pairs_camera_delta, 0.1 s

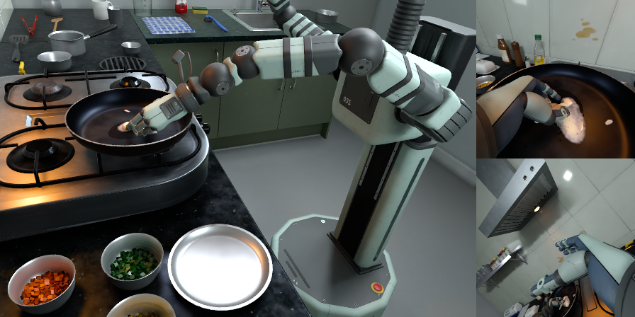R -45 -559 894, 3 45 -89, -98 -18 -12, 81, tips 13 -10 103, 18 89 104, 3 90 105, -11 90 102. L -223 -77 754, -75 29 60, 42 -49 76, 12, tips 13 -22 105, 13 -57 106, 5 -37 61, -8 -34 54. Camera 1373, 9 -82 -57

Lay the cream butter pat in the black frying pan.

R: position x=+0 y=+0 z=+0 rotation rx=+0.0 ry=+0.0 rz=+0.1 | L: position x=+3 y=-12 z=-11 grip=+9 thumb thumb_x=+0 thumb_y=+6 thumb_z=-1 index index_x=+0 index_y=-6 index_z=-1 middle middle_x=+0 middle_y=+0 middle_z=+2 ring ring_x=+0 ring_y=+0 ring_z=+2
